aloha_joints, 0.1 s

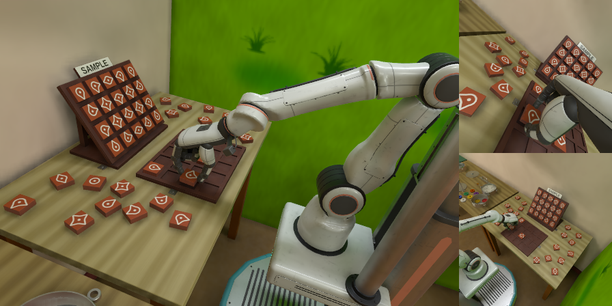R joints -10 -22 140 -31 27 21, 491 54 51, 8 -6 -99, 100 0 8, 27, tips 21 33 177, 22 97 178, 9 64 89, -14 60 80, -31 59 73. Torso joints 327. Base. Camera 229 711 602, 19 -82 -55, -94 -31 14
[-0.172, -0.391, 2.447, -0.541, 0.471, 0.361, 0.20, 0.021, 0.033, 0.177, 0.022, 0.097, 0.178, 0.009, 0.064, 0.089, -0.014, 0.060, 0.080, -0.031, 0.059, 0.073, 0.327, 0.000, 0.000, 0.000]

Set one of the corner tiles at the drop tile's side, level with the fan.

[-0.172, -0.391, 2.447, -0.541, 0.472, 0.361, 0.08, 0.023, 0.047, 0.174, 0.023, 0.085, 0.175, 0.009, 0.064, 0.089, -0.015, 0.061, 0.079, -0.030, 0.059, 0.073, 0.327, 0.000, 0.000, 0.000]
